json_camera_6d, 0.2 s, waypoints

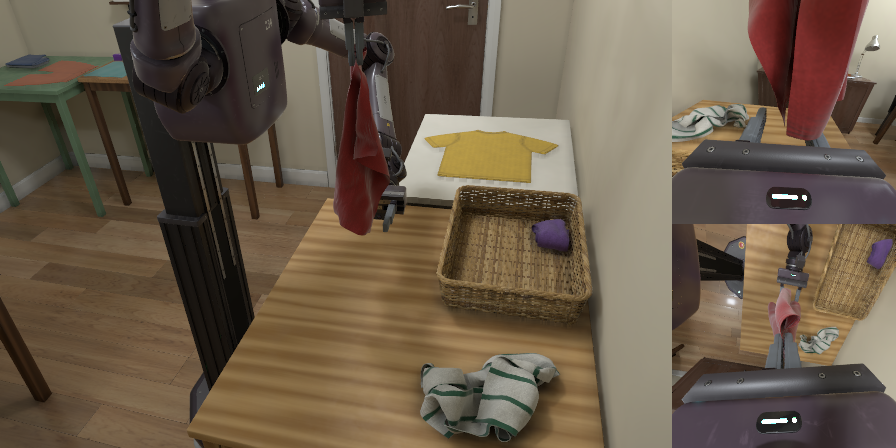R 34 -292 957, 7 84 54, 100 -7 -3, 2. L 74 0 1133, -25 58 -77, -97 -8 25, 50. Base. Camera 820, -8 -84 -54
{"right": {"position": [0.034, -0.292, 0.957], "rotation": [-0.009, -0.545, 0.838, 0.997, -0.067, -0.033], "gripper": 0.002}, "left": {"position": [0.074, 0.000, 1.133], "rotation": [-0.088, -0.809, -0.581, -0.965, -0.076, 0.250], "gripper": 0.050}, "base": [0.000, 0.000, 0.000]}

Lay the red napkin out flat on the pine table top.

{"right": {"position": [0.034, -0.292, 0.957], "rotation": [-0.007, -0.545, 0.838, 0.997, -0.066, -0.034], "gripper": 0.000}, "left": {"position": [0.073, 0.005, 1.129], "rotation": [-0.087, -0.808, -0.583, -0.966, -0.075, 0.249], "gripper": 0.050}, "base": [0.000, 0.000, 0.000]}
